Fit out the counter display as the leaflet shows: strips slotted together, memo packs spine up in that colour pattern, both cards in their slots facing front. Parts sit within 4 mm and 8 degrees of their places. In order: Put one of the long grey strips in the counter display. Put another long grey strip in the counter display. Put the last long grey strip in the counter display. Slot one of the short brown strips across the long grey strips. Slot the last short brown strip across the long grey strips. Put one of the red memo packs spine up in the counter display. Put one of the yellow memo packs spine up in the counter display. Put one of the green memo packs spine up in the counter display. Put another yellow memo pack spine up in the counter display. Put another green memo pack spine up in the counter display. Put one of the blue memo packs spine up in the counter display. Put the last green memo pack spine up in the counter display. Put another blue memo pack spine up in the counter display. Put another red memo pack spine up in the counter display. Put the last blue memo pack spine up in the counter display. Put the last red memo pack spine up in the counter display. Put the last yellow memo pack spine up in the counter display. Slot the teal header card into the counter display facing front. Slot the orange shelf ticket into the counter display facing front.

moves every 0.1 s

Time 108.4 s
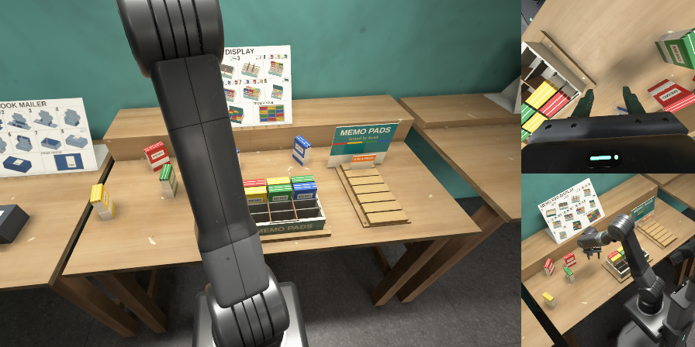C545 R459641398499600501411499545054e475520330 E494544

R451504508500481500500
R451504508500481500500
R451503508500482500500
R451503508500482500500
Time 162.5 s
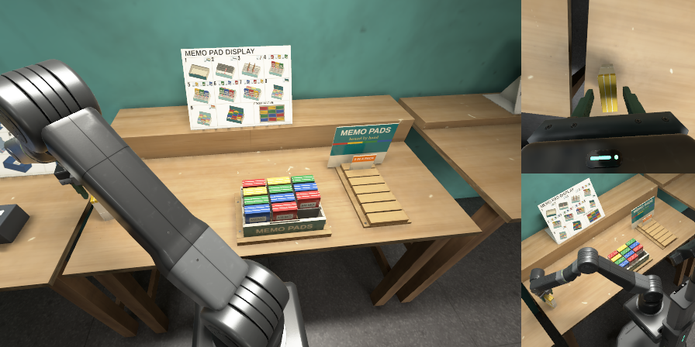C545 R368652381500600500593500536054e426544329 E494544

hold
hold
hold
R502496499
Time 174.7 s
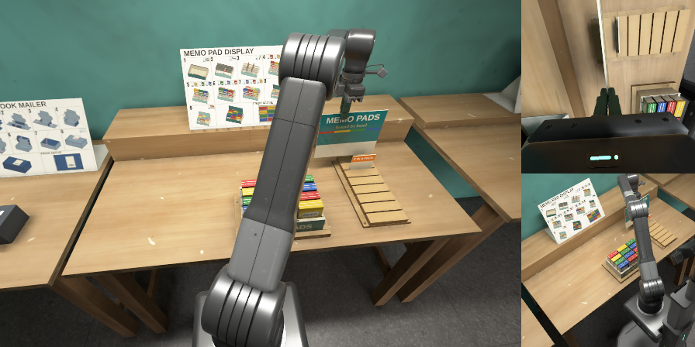C545 R569616439501600498512498401002e521543361 E494544

R446484493497500500500
R445486491497500500500
R445488488497500499500
R446490483496500499500
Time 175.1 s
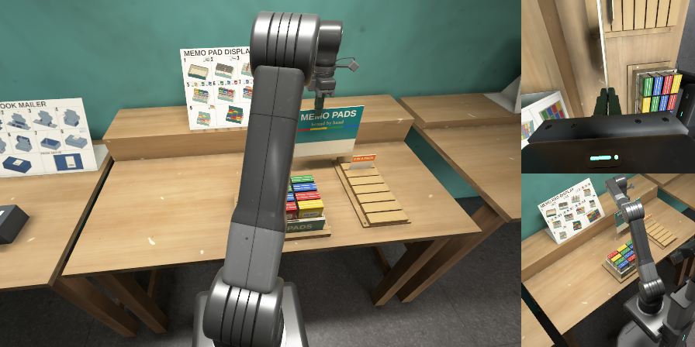C545 R543610434503600493512493401002e509534355 E494544

R447492479495500499500
R449496475495500499500
R450498472495500498500
R452499470494500498500
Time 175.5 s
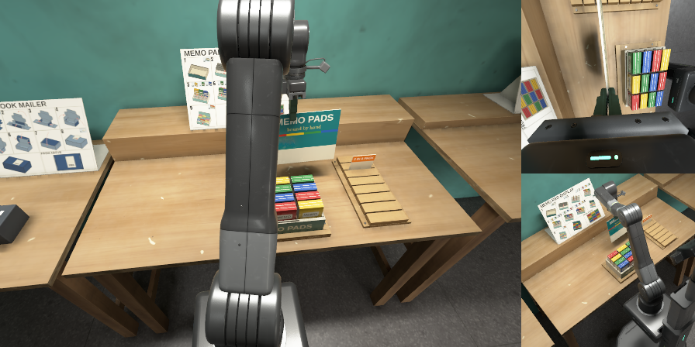C545 R522609423505599486511485402002e498526346 E494544

R453500469494500499500
R456501470494500499500
R460501472495499499500
R469503474496499499500
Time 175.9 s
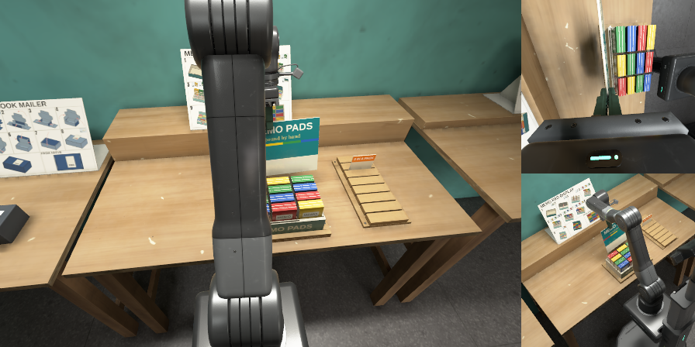C545 R504609411507597478512477403002e491522338 E494544

R478505478
R489503487
R497500495
hold
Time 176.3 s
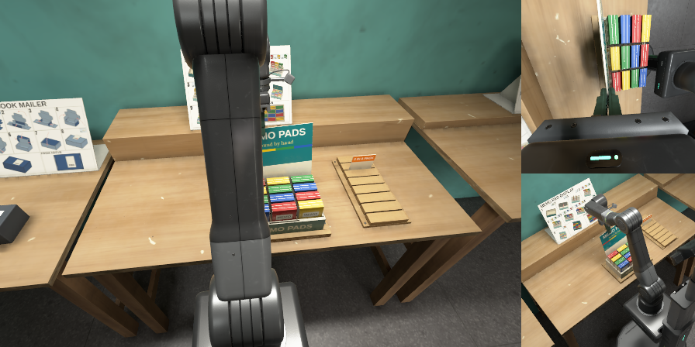C545 R500611407507597477512476404002e489520335 E494544

hold
hold
R500499498
R500502499
R500505499
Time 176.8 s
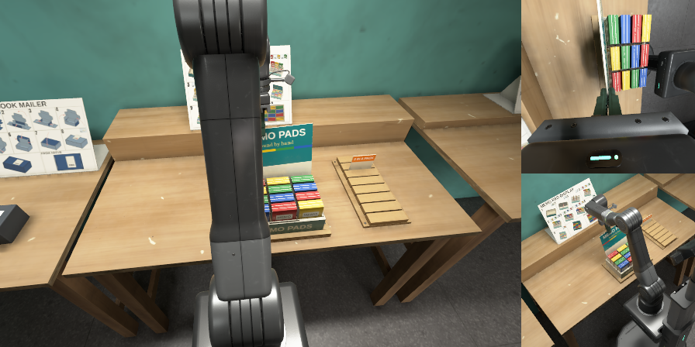C545 R500612407507597477512476404002e489520335 E494544

R500507499
R500506499
R500504499
R500503499
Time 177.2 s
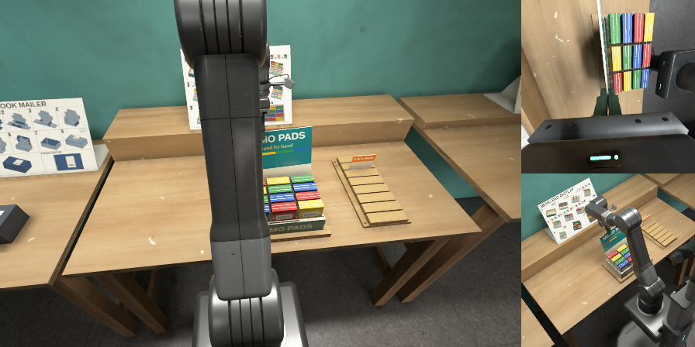C545 R500614407507597477512476404002e488520336 E494544

R500502500
R500500502
R499500504
R499500503
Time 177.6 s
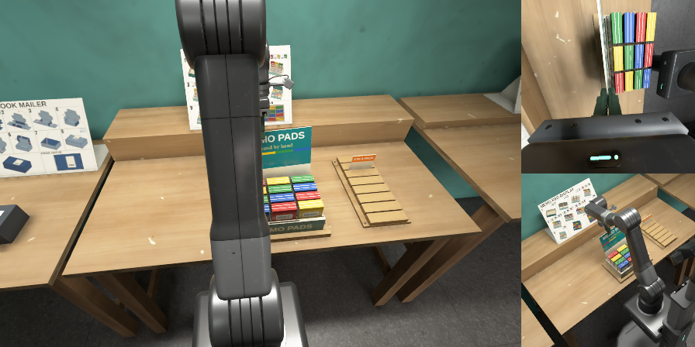C545 R500615408507597477512476404002e488521337 E494544

R498499498502500500500
R498499492506501500500
R498499485509500501500
R499501479511500501500
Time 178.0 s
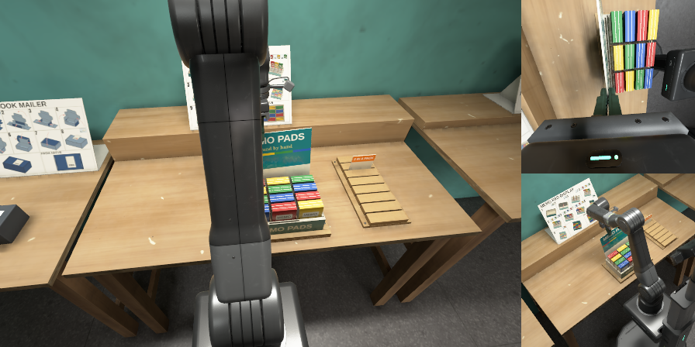C545 R499614405506599486512486402002e489518331 E494544

R499502481509500501500
R499503489
hold
hold
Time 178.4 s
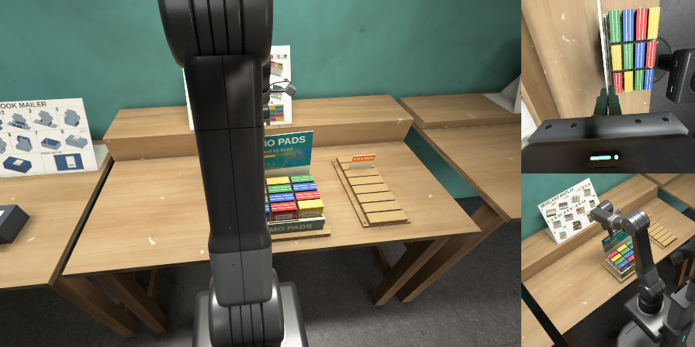C545 R499614401506600493512492401002e489515323 E494544

hold
R499500501497500500500
R499496505495500500500
R501495510492500499500
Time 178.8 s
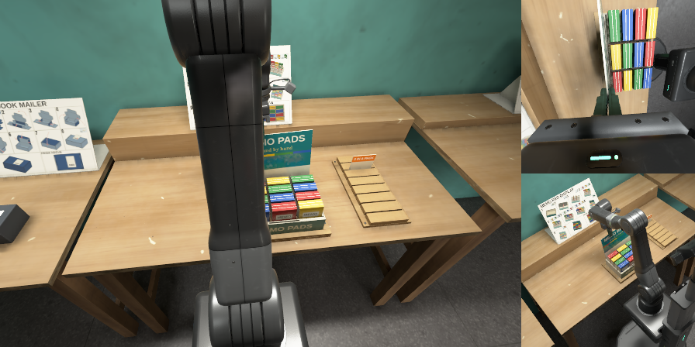C545 R499613403506599487512487402002e489516325 E494544

R503496511490500499500
R502498509492500499500
R501499506495500499500
R500499502
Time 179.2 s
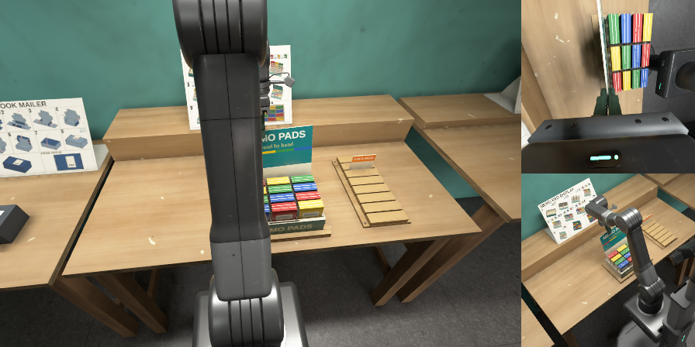C545 R500613406507597477511476404002e489520334 E494544

R500499500499500500500
hold
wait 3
R501500499
hold
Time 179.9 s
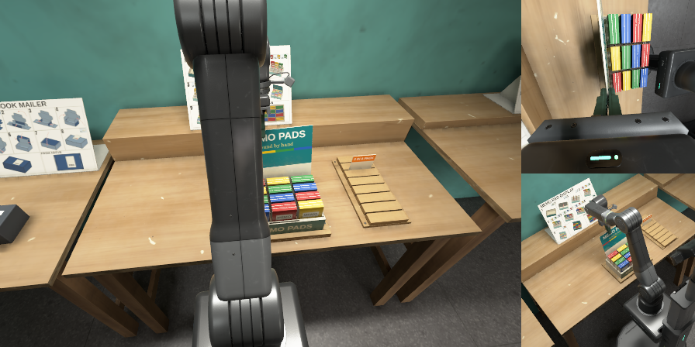C545 R500613407507597477511476404002e489520335 E494544

hold
hold
R500502499
R500504500
R500504500
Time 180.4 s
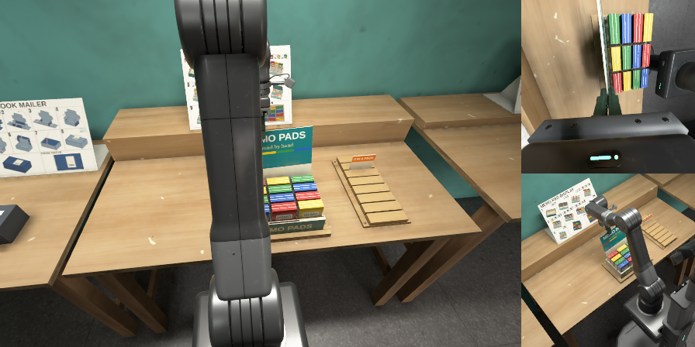C545 R500614407507597477511476404002e489520336 E494544

R500503499
R500502499
R500501500
hold
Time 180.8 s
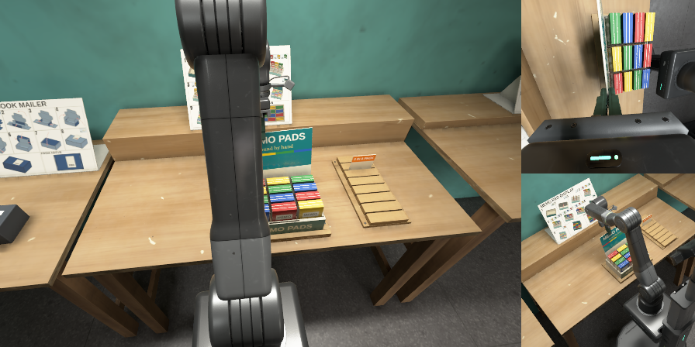C545 R500615407507597476511476404002e488521336 E494544

R500500501
R500500502
R500500502
R499499502
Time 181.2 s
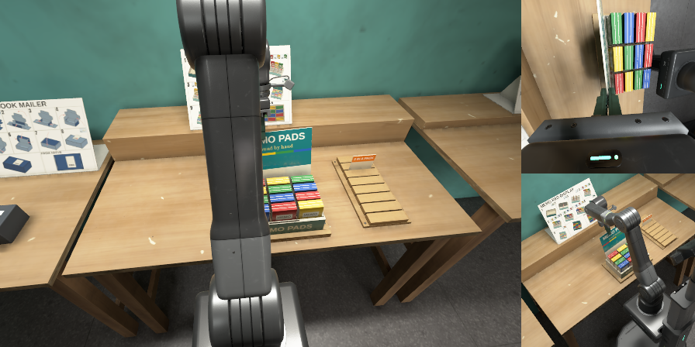C545 R500615408507597476511475404002e488521338 E494544

R498499500502500500500
R498499495506500500500
R498499489509500501500
R499499483511500501500
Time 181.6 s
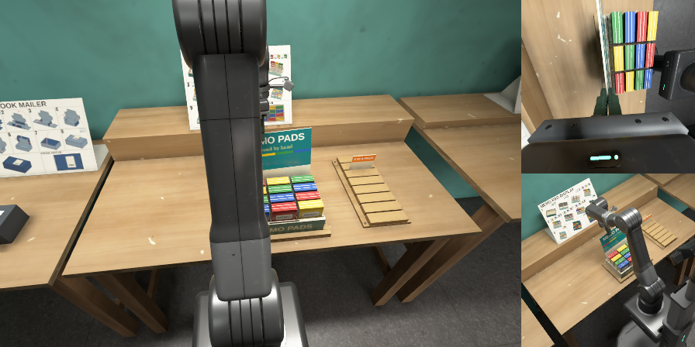C545 R499615406507598481512481403003e488519333 E494544

R499500481511500502500
R499500486507500501500
R499500494
hold
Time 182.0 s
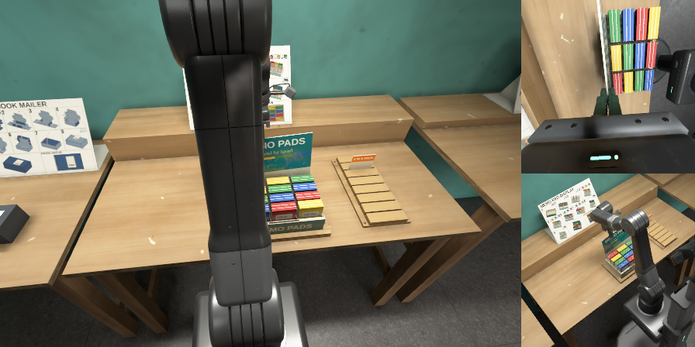C545 R499615401507599492512491401002e489515324 E494544

hold
R500502495503500501500
R501506490506500502500
R505510489507500504500
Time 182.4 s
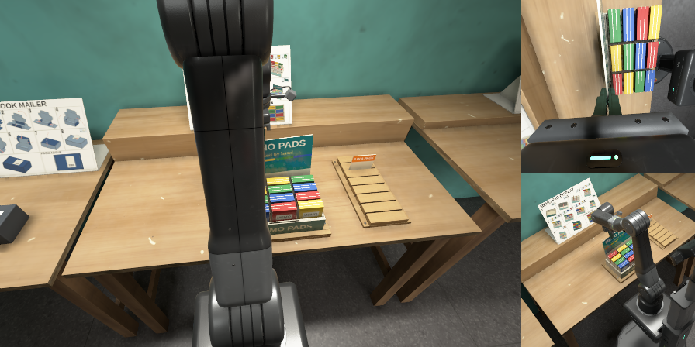C545 R500617399506600496512495401002e490514321 E494544

R508513491505500505500
R507517495502500504500
R505519498500500503500
R502518500
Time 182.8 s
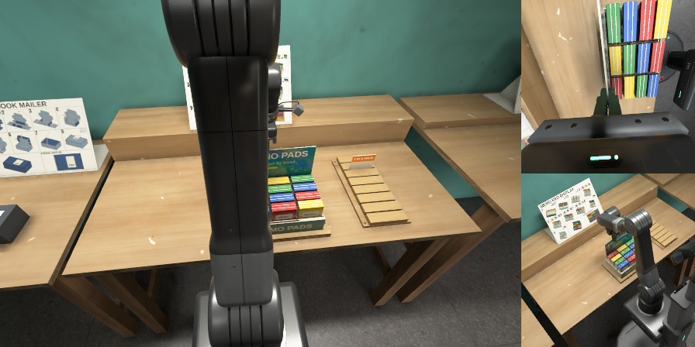C545 R503624397500600500512500401002e491514321 E494544

R501515499
R500510498
R500506499
R500503499
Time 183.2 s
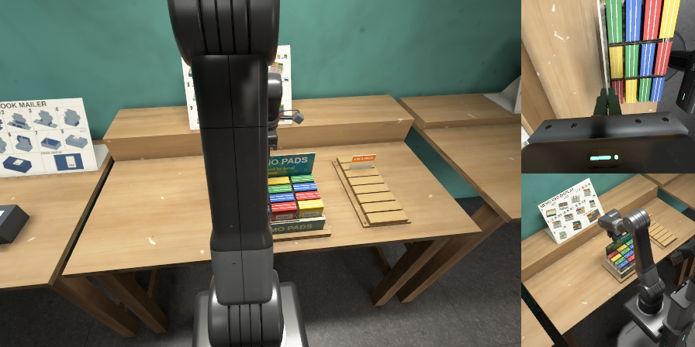C545 R503629397499600500512500401002e491515324 E494544

hold
hold
R500500499500500500512
hold
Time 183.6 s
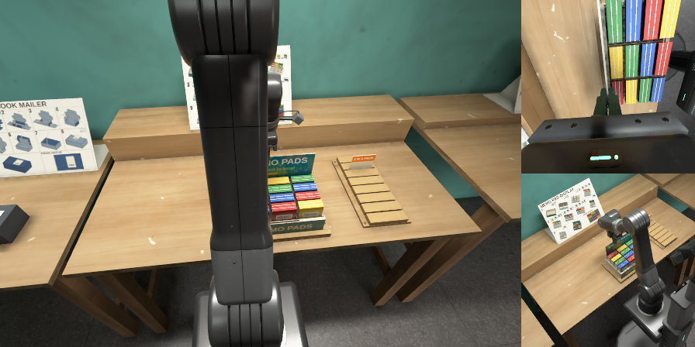C545 R503630397499600500512500401002e491515324 E494544

hold
hold
R500492499
R500479499
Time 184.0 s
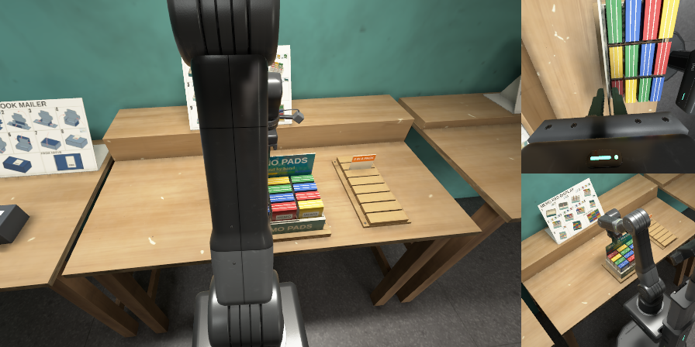C545 R503627397499600500512500401014e491515323 E494544

R502467500500499500500
R507460501500497500500
R516467504500493500500
R528483509500488500500
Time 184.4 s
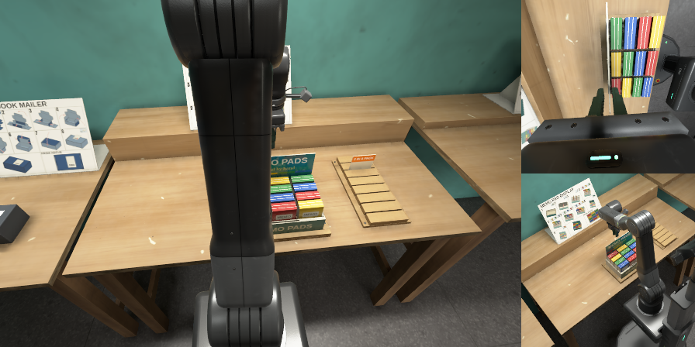C545 R508613399499600500520500402014e493513317 E494544

R537496512500484500540
R541501514500482500540
R542501513500481500540
R543501513500481499540
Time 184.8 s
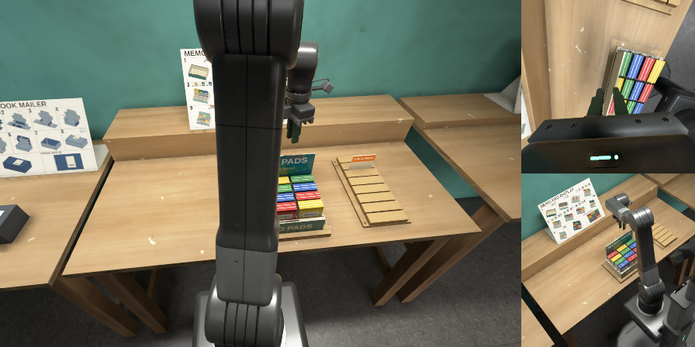C545 R525614405499600500545500411029e498515324 E494544

R543500513500481499540
R542500514500481499540
R542501514500482500540
R542501513500482500528
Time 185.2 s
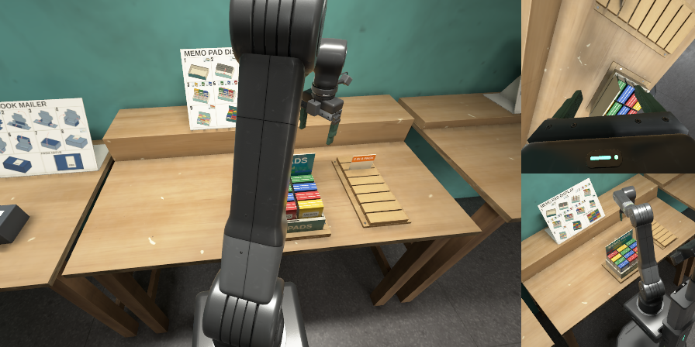C545 R544614411499600499568500427105e505520334 E494544

R541502512501481499500
R539504512501482499500
R537508512500482500500
R536514511500482500500
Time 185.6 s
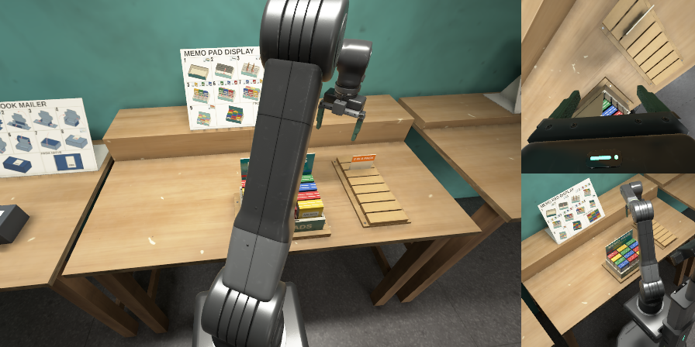C545 R561617417499600499586500448106e514526342 E494544

R535519511501482499500
R534522511501482499500
R534523511500481499500
R535523511500481500500
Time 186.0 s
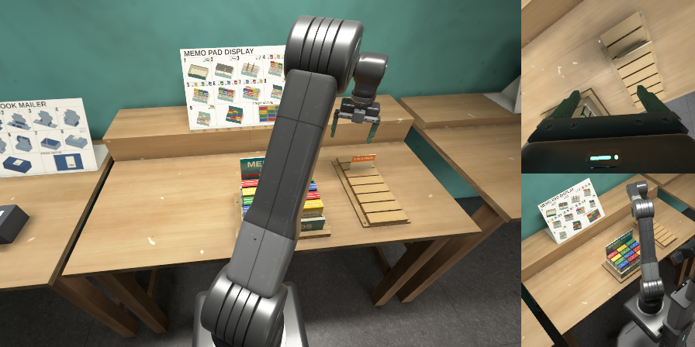C545 R576627423500600499597500474106e523535351 E494544

R535523511501482500500
R535523511501482499500
R534524510501482499500
R532525510500483500500
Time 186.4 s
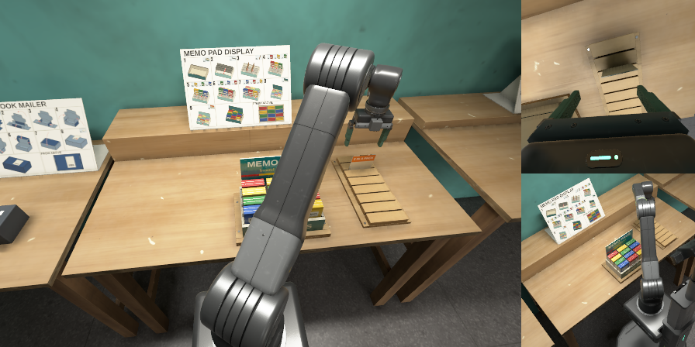C545 R591637428500600500600500501106e533547360 E494544

R525527507500486500500
R514528504501492499500
R505521501501497499500
R501509499
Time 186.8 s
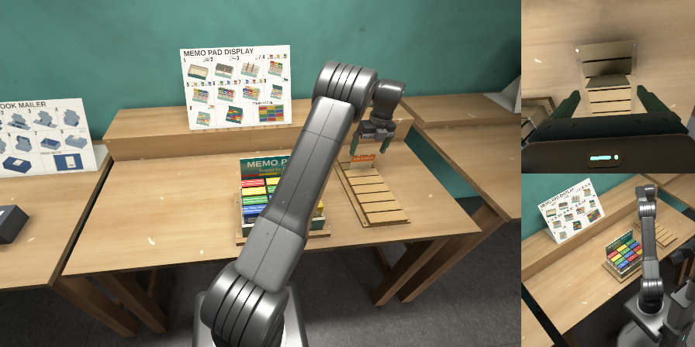C545 R597647430500600500599500512106e539556364 E494544

hold
hold
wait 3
R498498499
hold
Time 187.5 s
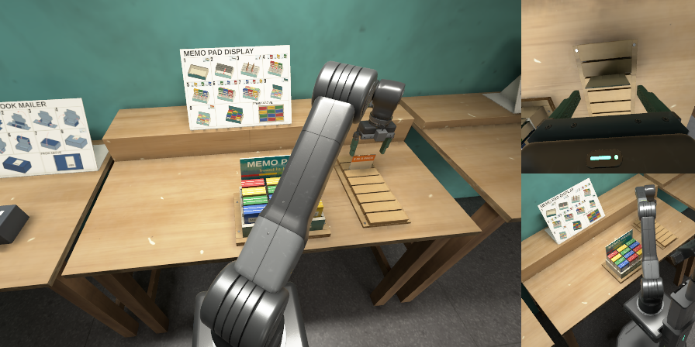C545 R597648430500600500599500512106e539556364 E494544

hold
hold
R499507500
R499515500
R499519500
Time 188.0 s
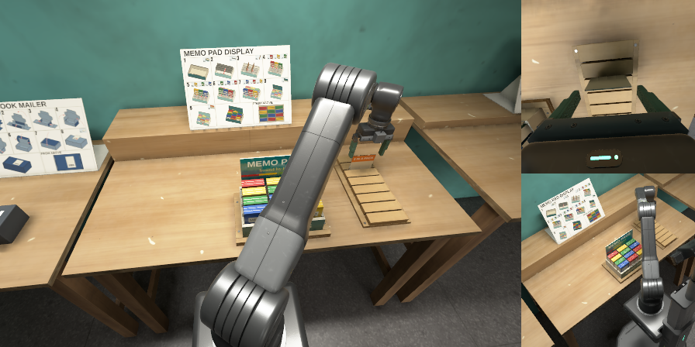C545 R597651430500600500599500512106e539558365 E494544

R499516499
R499509499
R499502499
R499499499
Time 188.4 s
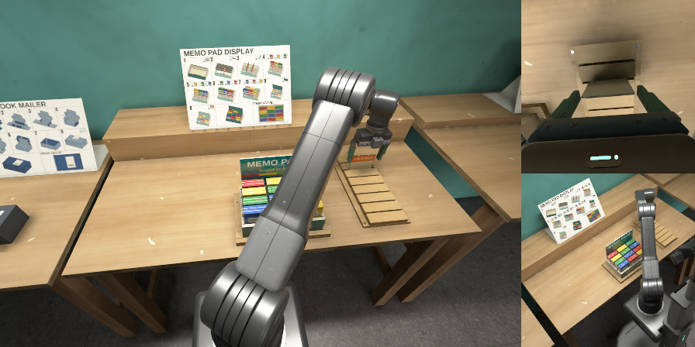C545 R596656430500600500599500512106e540560366 E494544

R499499499500500500477
hold
hold
hold
hold
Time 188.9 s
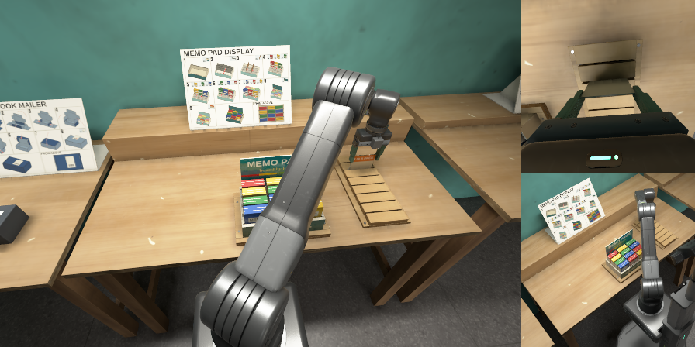C545 R596656430500600500599500512089e540560367 E494544

hold
hold
R499499498500500500491
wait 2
R499487499
R499475498
R495468490501500500500
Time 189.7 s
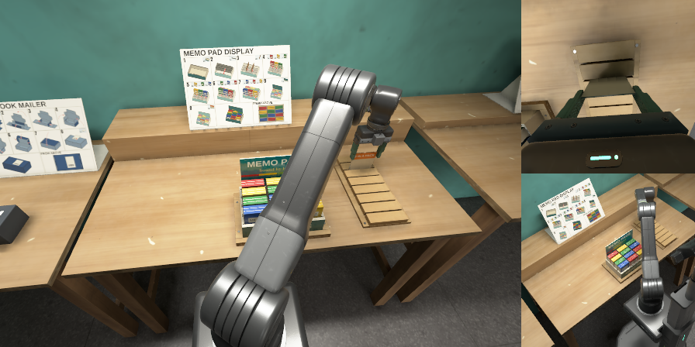C545 R596651430500600500599500512089e539557365 E494544

R491470480
R485477468502500501500
R481486458502500501500
R478491452502500501500
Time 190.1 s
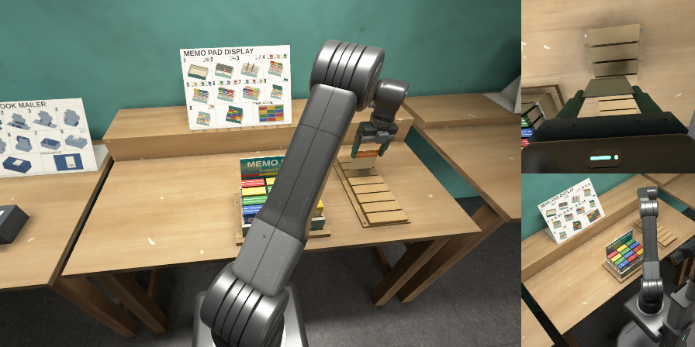C545 R591642417499600503599501512089e534543354 E494544

R477492450502500501500
R477493450502500501500
R478493450502500501500
R478493451502500501500
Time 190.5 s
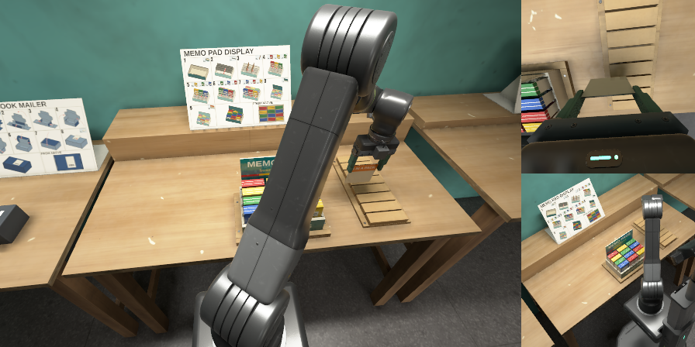C545 R582639396498600506599501512089e528528339 E494544

R477493451502500501500
R477492451502500501500
R477492451502500501500
R475493452503500502500
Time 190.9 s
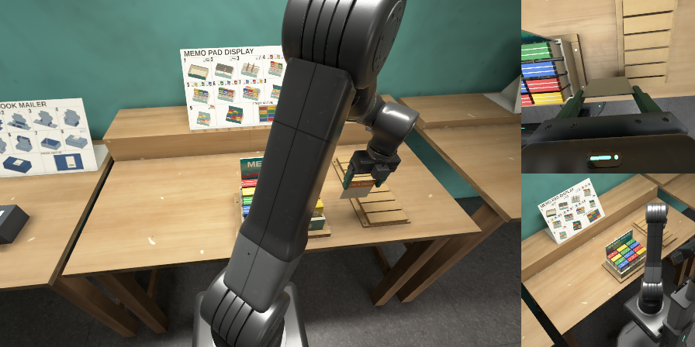C545 R573636375497599510599502512089e520518323 E494544

R470494455503499502500
R463495461503500501500
R456497469503500501500
R450499479503500502500
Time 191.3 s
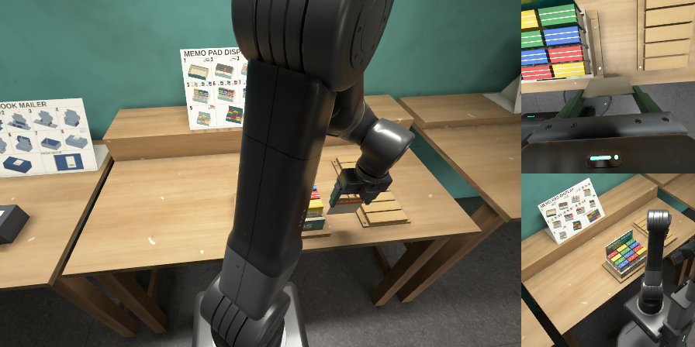C545 R560634360495599515599503512089e508512308 E494544

R448500488503499503500
R446501493504499503500
R446502496504500502500
R451502498503500502500
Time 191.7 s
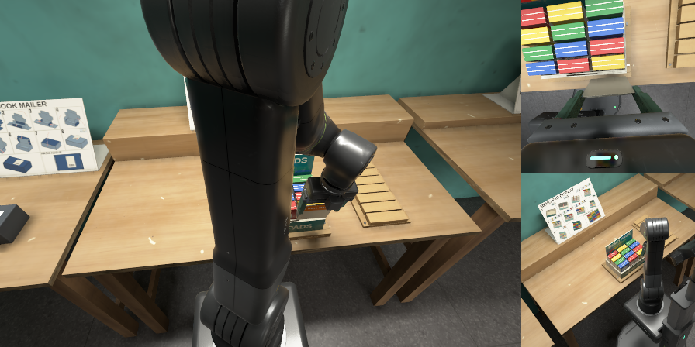C545 R535635355492598521599505513089e498509296 E494544

R458502499502499502500
R465502502
R471502504501500501500
R483502504
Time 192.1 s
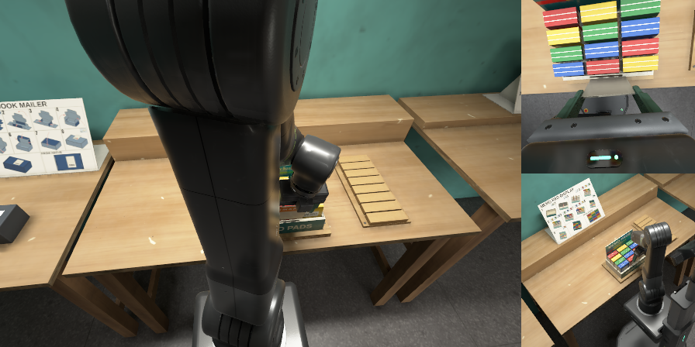C545 R520636355490597522599507513089e494509289 E494544

hold
hold
hold
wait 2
R500500501
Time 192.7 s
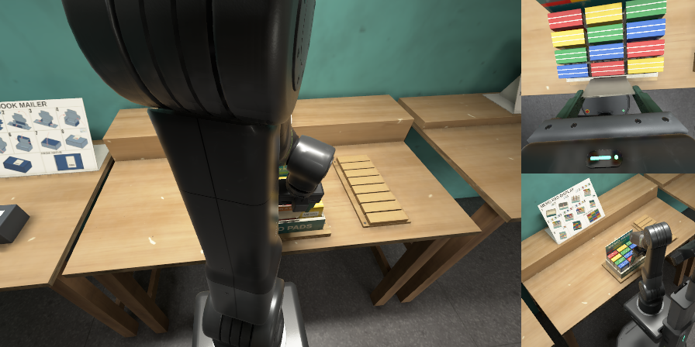C545 R518636355490597523599507513089e494509289 E494544

R500501501
hold
hold
hold
R500503500
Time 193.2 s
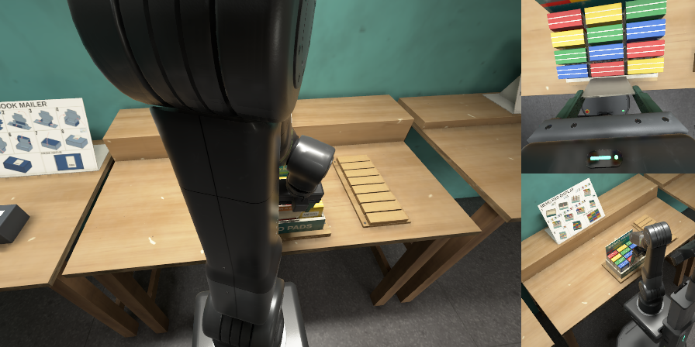C545 R518637356490597523599507513089e494509290 E494544

R500506500
R499507500
R499506500
R500504500
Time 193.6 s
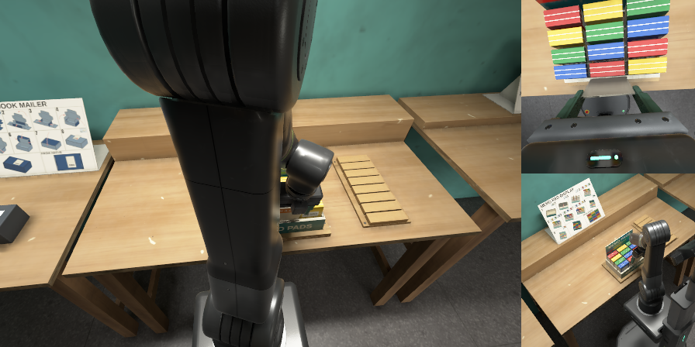C545 R518639355490597523599507513089e495509293 E494544

R500502500
R500501499
R500501497
R501501497499500500500
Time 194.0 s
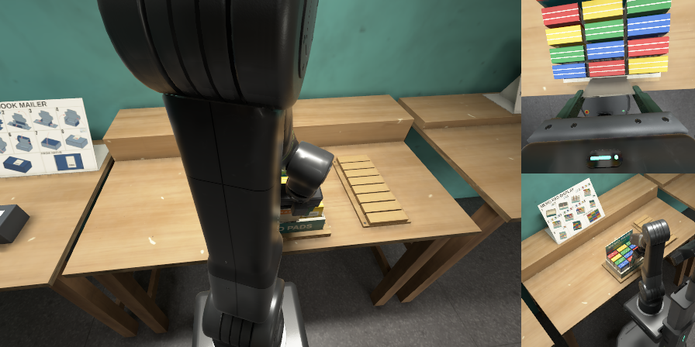C545 R518640355490597523599507513089e495509294 E494544

R501501498498500500500
R501501501495500499500
R502501503492500499500
R502501505491501499500
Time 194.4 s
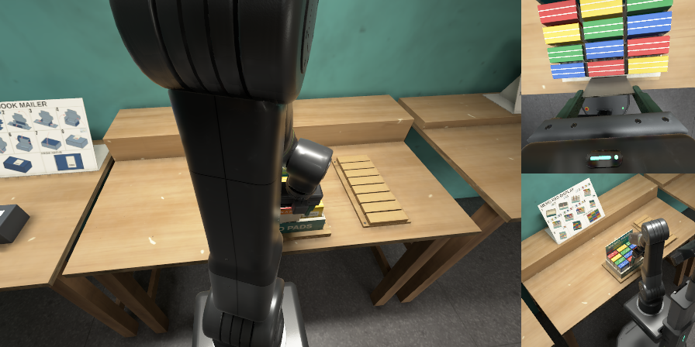C545 R519640356490598517599507513089e496509297 E494544

R501501506491501499500
R500500504494500499500
hold
hold
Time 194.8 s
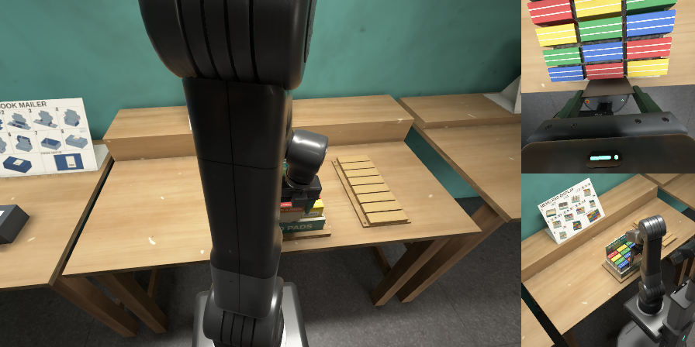C545 R519641357491599508599508512089e497510301 E494544

hold
hold
hold
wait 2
R500502502497500498500
